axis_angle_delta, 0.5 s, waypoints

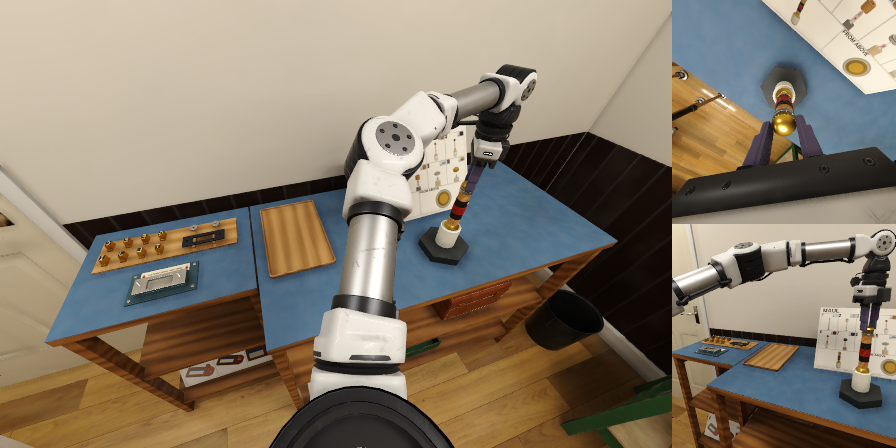R 859 -189 253, -2 0 -100, 99 -13 -2, 32. Base. Head 13 44. Camera 250 19 632, 70 16 -69, 23 -97 0

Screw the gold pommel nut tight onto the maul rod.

position: 0.0 0.0 0.0; rotation: -0.01 0.00 -1.00 57.3; gripper: 0.0
base: 0.0 0.0 0.0
head: -0.1 0.0
